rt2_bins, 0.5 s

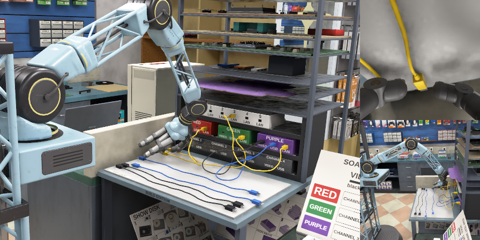R 812 262 28, -2 53 -84, -98 18 13, 31, tips 0 -28 158, 30 124 157, 0 26 160, -30 123 159. Base. Camera -443 -998 579, 71 67 -23, 69 -72 3

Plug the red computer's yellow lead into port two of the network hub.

0 128 130 119 128 128 128 202 128 128 128 128 128 128 128 128 128 128 128 128 128 128 128
